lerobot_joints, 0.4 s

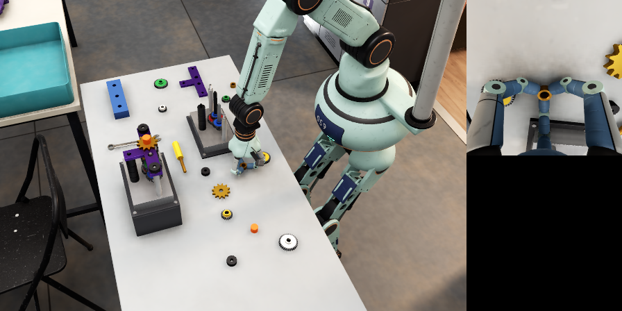R joints -2 35 121 -2 16 34, 389 12 -2, 0 0 -100, 86 -52 1, 16, tips 0 -16 131, 14 8 132, -14 8 132. Torso joints 275. Base. Camera 899 843 1147, -33 -58 -75, -87 49 1
{"j1.pos": -1.8, "j2.pos": 34.5, "j3.pos": 121.2, "j4.pos": -1.7, "j5.pos": 16.1, "j6.pos": 34.5, "grip.pos": 11, "thumb_x.pos": 0.0, "thumb_y.pos": -15.9, "thumb_z.pos": 131.4, "index_x.pos": 14.0, "index_y.pos": 7.5, "index_z.pos": 131.7, "middle_x.pos": -13.8, "middle_y.pos": 7.6, "middle_z.pos": 131.7, "t1.pos": 274.8, "forward.pos": 0.0, "left.pos": 0.0, "turn_left.pos": 0.0}

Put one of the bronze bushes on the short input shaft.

{"j1.pos": -1.8, "j2.pos": 34.1, "j3.pos": 121.3, "j4.pos": -1.6, "j5.pos": 16.5, "j6.pos": 34.4, "grip.pos": 1, "thumb_x.pos": 0.0, "thumb_y.pos": -11.9, "thumb_z.pos": 129.0, "index_x.pos": 6.6, "index_y.pos": 4.2, "index_z.pos": 127.1, "middle_x.pos": -6.4, "middle_y.pos": 4.2, "middle_z.pos": 127.2, "t1.pos": 274.8, "forward.pos": -0.1, "left.pos": 0.0, "turn_left.pos": 0.0}
